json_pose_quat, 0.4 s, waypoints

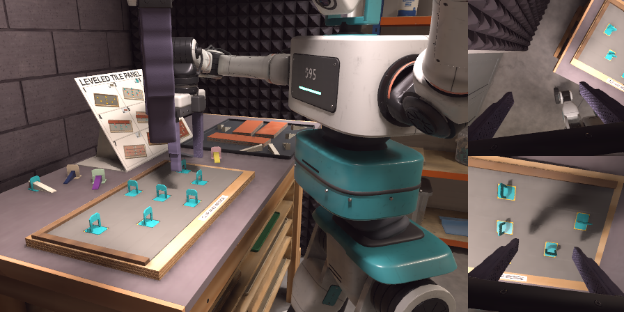R 374 -194 986, 0 1 -100, -58 -81 -1, 104. L 458 267 1192, 0 0 -100, 0 -100 0, 128. Base. Camera 475 686 1277, -23 -92 -31, -97 24 -1
{"right": {"position": [0.374, -0.194, 0.986], "rotation": [0.005, -0.952, 0.306, 0.001], "gripper": 0.104}, "left": {"position": [0.458, 0.267, 1.192], "rotation": [0.001, 1.000, 0.001, 0.000], "gripper": 0.128}, "base": [0.000, 0.000, 0.000]}

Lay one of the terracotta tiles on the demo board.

{"right": {"position": [0.336, -0.345, 0.986], "rotation": [0.000, -0.949, 0.316, 0.000]}, "left": {"position": [0.458, 0.267, 1.193], "rotation": [0.000, 1.000, 0.001, 0.000]}}
